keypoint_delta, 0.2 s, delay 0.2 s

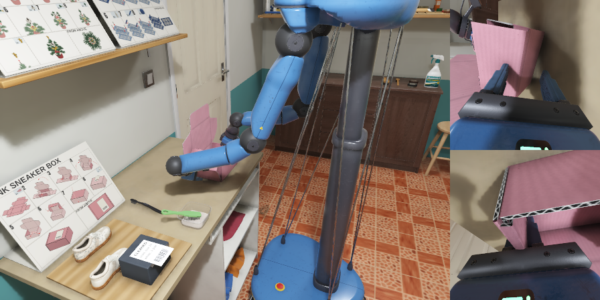R -32 782 1470, -33 93 15, -42 0 -91, 13. L -134 728 1220, 35 55 76, -23 83 -50, 65. Base. Camera 807, -1 46 89, 100 3 0

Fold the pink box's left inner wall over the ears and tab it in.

R501505500494499492502499508 L522470550482523461491554479 B500500500
